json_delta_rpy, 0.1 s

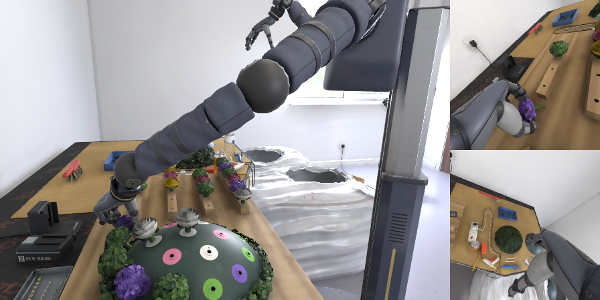R 456 -393 604, 0 0 -100, 100 0 0, 96, tips 15 -12 123, 21 106 124, 4 106 125, -13 107 122, -28 104 102. L 560 456 101, -2 -27 -96, -99 12 -2, 50, tips 15 -13 124, 23 -79 126, 6 -77 125, -10 -40 66, -21 -39 59. Base. Camera 71 1004 471, 36 -90 -24, -93 -37 1

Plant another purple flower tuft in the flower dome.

{"left": {"grip": 0.44, "thumb": {"thumb_x": 0.0, "thumb_y": -1.2, "thumb_z": 0.0}, "index": {"index_x": 0.0, "index_y": 1.7, "index_z": 0.0}, "middle": {"middle_x": 0.0, "middle_y": 1.6, "middle_z": 0.0}}}
